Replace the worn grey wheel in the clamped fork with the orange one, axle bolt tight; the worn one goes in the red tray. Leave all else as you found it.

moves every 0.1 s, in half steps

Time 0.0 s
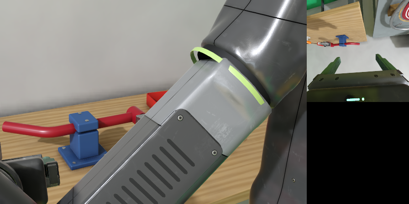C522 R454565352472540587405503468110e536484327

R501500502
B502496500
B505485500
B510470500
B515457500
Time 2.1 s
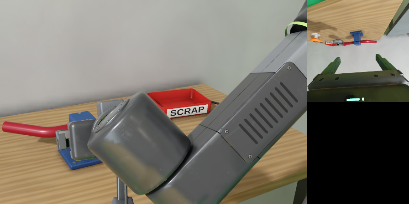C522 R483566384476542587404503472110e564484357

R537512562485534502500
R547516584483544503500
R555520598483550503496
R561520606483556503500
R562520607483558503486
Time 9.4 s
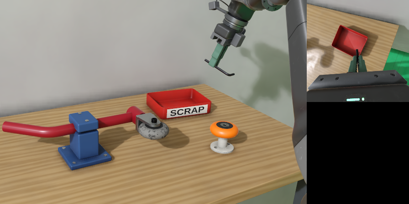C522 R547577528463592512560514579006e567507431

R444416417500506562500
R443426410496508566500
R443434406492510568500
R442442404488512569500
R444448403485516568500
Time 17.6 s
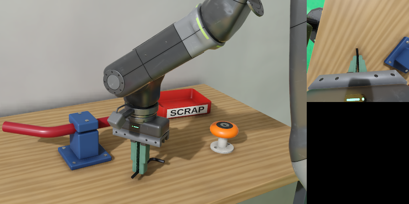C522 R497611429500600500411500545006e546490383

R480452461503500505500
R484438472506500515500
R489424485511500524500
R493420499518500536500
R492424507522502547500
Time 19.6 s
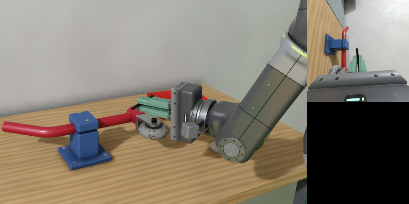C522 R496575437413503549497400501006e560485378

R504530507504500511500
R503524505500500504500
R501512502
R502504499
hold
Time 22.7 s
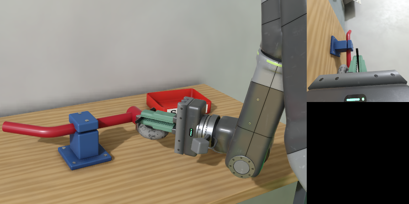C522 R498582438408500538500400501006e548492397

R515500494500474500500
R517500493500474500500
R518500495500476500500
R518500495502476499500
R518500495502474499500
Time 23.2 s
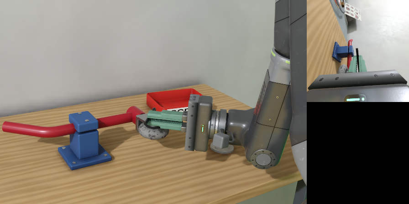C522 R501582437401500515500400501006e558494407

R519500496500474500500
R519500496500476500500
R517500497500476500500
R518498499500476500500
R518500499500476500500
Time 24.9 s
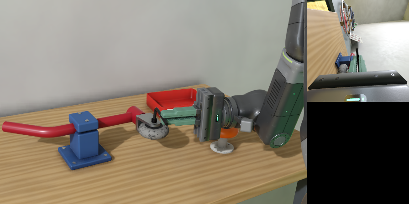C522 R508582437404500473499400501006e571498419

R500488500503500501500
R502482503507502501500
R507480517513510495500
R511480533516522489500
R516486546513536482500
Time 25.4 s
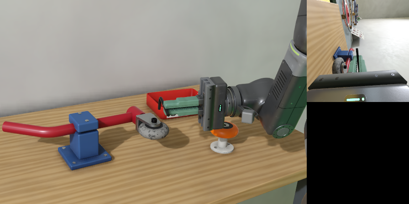C522 R510578442402508484493401492006e573494412

R518492557505550481500
R519494563496562484500
R522498563487568489500
R527500565479570496500
R530502566474570503500
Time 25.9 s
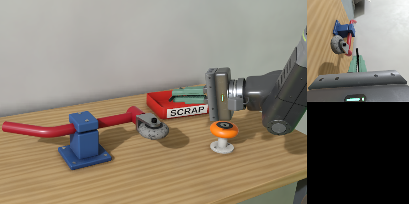C522 R516577459410520538483402510006e573487394

R530502566468570509500
R532504565465568515500
R534506568461568520500
R537508571455568523500
R536512569454560521500
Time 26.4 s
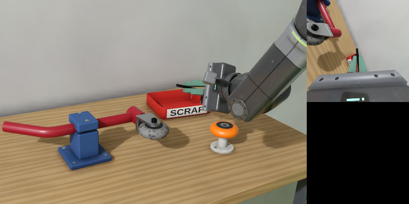C522 R524578476438527574511410542006e569485383

R534514566457550517500
R532514562463536507500
R530514559467524498500
R530514559470518491500
R532514558473514488500
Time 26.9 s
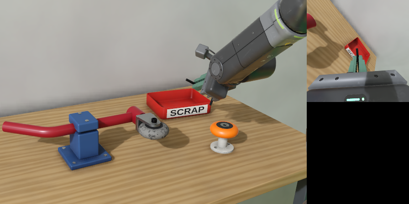C522 R533582493462553576531430564006e569485385

R529514552474510487500
R525512545476508490500
R526512543476508490500
R529514548474510490500
R533520555469514490500
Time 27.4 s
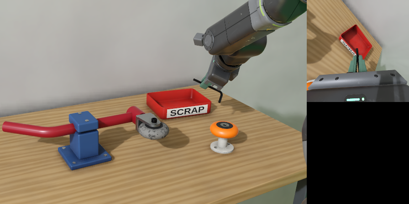C522 R540586507474573564531444577006e567488394

R534522561465516490500
R535522563463516491500
R537524562461518492500
R537524562461520492500
R536524560464520493500
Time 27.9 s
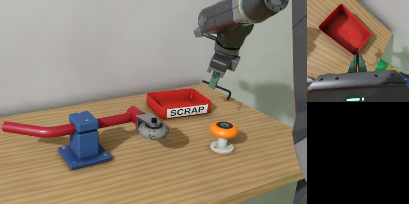C522 R549593524489592537541470586006e563497416

R532524558467520493500
R530524554468518495500
R528526551470518496500
R527528549474516494500
R524528546476514495500
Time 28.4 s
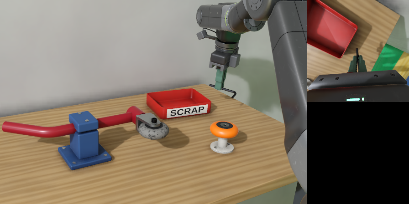C522 R557600538498599511554492584006e562516440

R524534546480514497500
R523538545485512497500
R519544538492508498500
R513546527497506499500
R508540514497502499500
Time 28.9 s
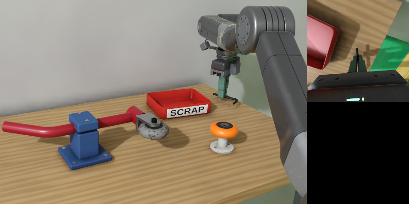C522 R562612549500600501561500579006e562536456

R503528505
R500516500500500500500
R499508498
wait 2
R499500498500500500522
hold
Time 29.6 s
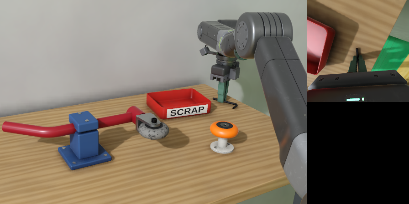C522 R562615549500600500561500579006e562540458

hold
hold
hold
hold
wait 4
R497498495
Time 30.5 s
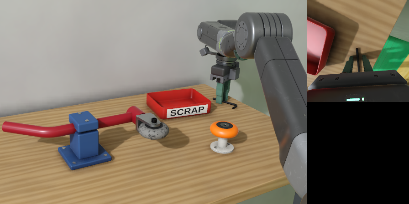C522 R562616549500600500561500579028e562540458

hold
R498496497
hold
hold
R498490497502504499500
R497480495502508499500
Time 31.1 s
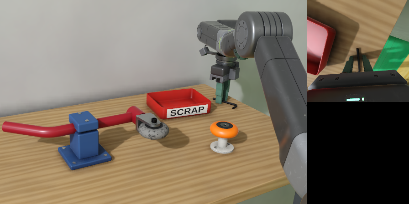C522 R562615549500600500562500579028e562539458

R492460486500520500500
R486446476500532500500
R476432456500546500500
R466428439500556500500
R457432423500564500500
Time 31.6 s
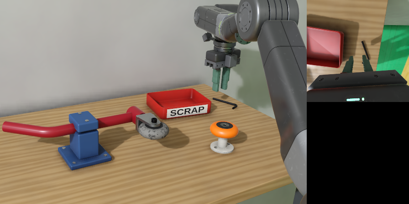C522 R557601541500600500584500554028e560526449

R449442412500566500500
R446452407500568500500
R444460403500568500500
R443466401500568500500
R442470400500566500500
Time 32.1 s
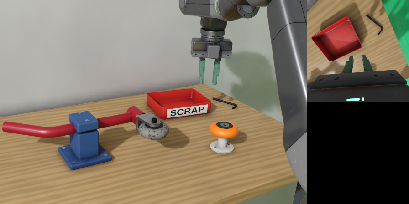C522 R543589516501600501600500495028e557506427

R442476400498566501500
R442480400499568503500
R443484397500568500500
R443486397500568500500
R441490398500568500500
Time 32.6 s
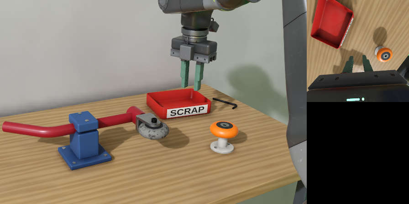C522 R527584489501600500579500438028e555494407

R441492398499568503500
R441496398498570501500
R444498399500574500500
R446504404500574500500
R450506411501574502500
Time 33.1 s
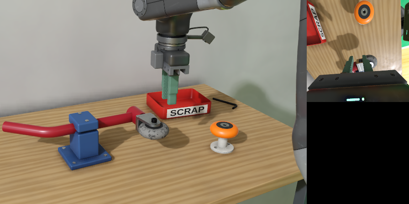C522 R512584463501600500525500403028e555489390

R459512431499568503500
R471518448498556501500
R483524470498538501500
R494522485500524500500
R500518496
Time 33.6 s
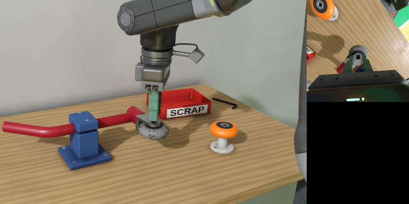C522 R505589451501600500481500402028e554488386

R501510497
R502504499
hold
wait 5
R503500501
hold
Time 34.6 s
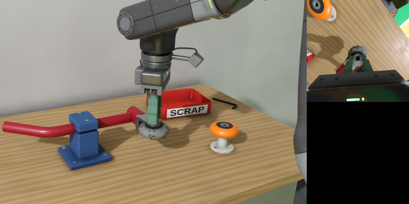C522 R505590451500600500480500402028e554488386

R503500501
hold
hold
R501500497501500502491
hold
hold
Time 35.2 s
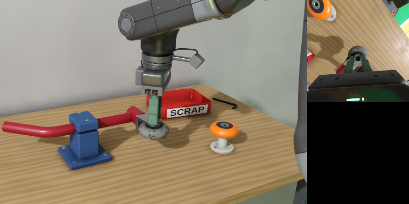C522 R505591451500600500480500402019e554488386

hold
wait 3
R499498498500502500481
hold
R502500499
hold
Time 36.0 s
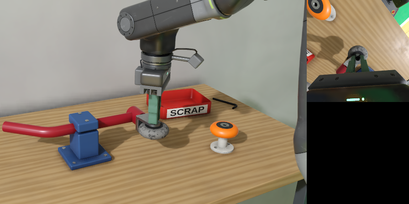C522 R505591451500600500479500402012e554488386

hold
hold
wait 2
R502500499500450500500
R502500499500402500500
R502500499499382498500
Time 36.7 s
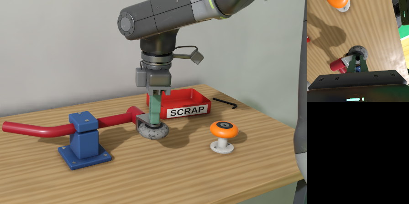C522 R505591451500600500524500403011e554488386

R502500499499382498500
R502500499500380500500
R502500499500380500500
R502500499500380500500
R502500499500380500500
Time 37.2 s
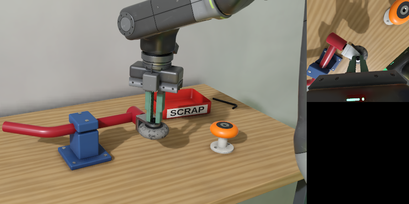C522 R505591451500600500594500467011e554488386

R502500499499380498500
R502500499499382498500
R502500499500382500500
R502500499500380500500
R502500499500380500500
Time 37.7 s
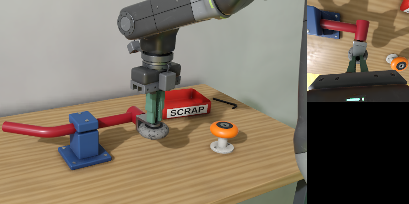C522 R505591451500600500565500576011e554488386

R502500499500380500500
R502500499500380500500
R502500499500380500500
R502500499500380500500
R502500499500380500500
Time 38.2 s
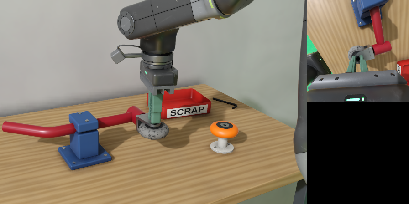C522 R505590451500600500461500592011e554488386

R502500499500380500500
R502500499500382500500
R502500499500382500500
R502500499500380500500
R502500499500380500500
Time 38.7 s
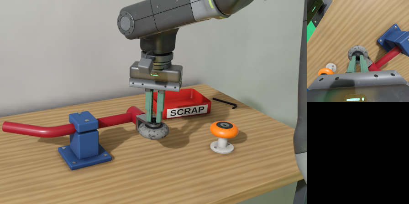C522 R505590451500600500402500519011e554488386

R502500499500388500510
R502500499500430500508
R502500499500474500500
hold
R502498499
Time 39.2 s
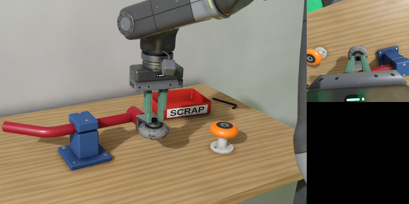C522 R505591451500600500406500466019e554488386

hold
hold
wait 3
R502500499500548500500
R502500499500596500500
R502498499500618500500
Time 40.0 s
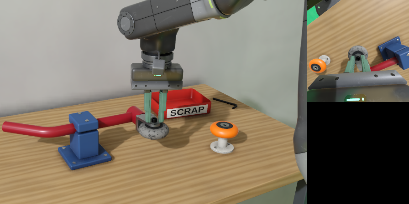C522 R505591451500600500400500500019e554488386

R502498499500620500500
R502498499500620500500
R502500499500618500500
R502500499500618500500
R502500499500620500500
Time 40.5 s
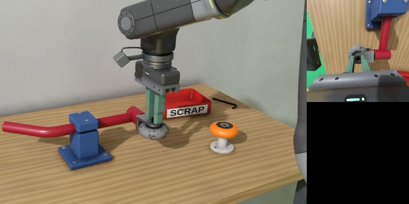C522 R505590451500600500444500583019e554488386

R502498499500620500500
R502498499500620500500
R502498499500620500500
R499500498500620500500
R499500498500620500500
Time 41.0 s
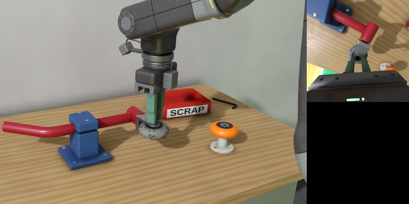C522 R505590451500600500558500581019e554488386

R502500499500618500500
R502498499500618500500
R502498499500620500500
R502498499500620500500
R502500499500620500500
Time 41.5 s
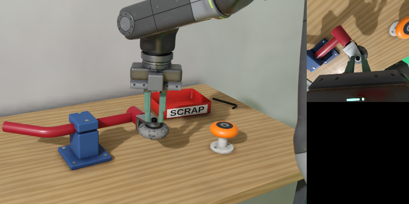C522 R505590451500600500599500486019e554488386

R502500499500620500500
R502498499500620500500
R502498499501620502500
R502498499501618502500
R502500499500618500500
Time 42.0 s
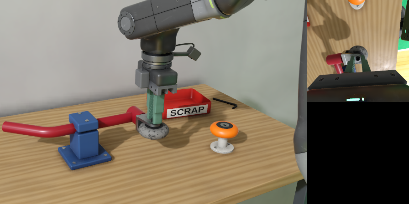C522 R505590451500600500532500405019e554488386

R502500499500612500481
R502498499500572500500
R502498499
R502498499500504500500
hold
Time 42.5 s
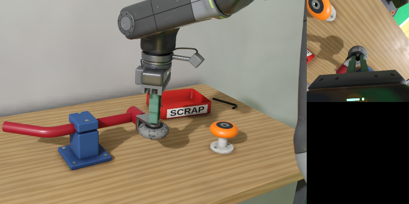C522 R505590451500600500479500402012e554488386

hold
hold
hold
R500500500500452500500
R500498500500402500500
R502498499500382500500
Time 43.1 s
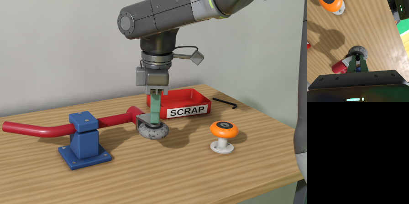C522 R505590451500600500513500401011e554488386

R502498499500380500500
R502498499500380500500
R502498499500380500500
R502498499500380500500
R502498499500380500500
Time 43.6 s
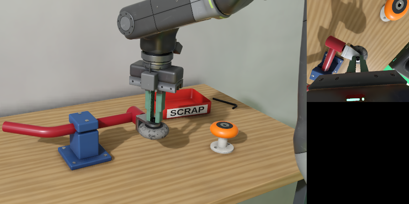C522 R505590451500600500594500467011e554488386

R502498499500382500500
R502498499500382500500
R502498499500380500500
R502498499500380500500
R503498498500380500500
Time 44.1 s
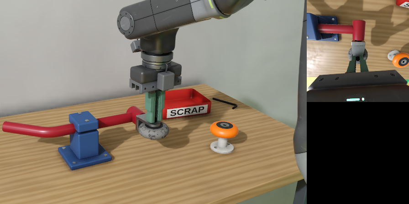C522 R505590451500600500573500569011e554488386

R503498498500380500500
R503498498500380500500
R503498498500380500500
R503498498500382500500
R503498498500382500500
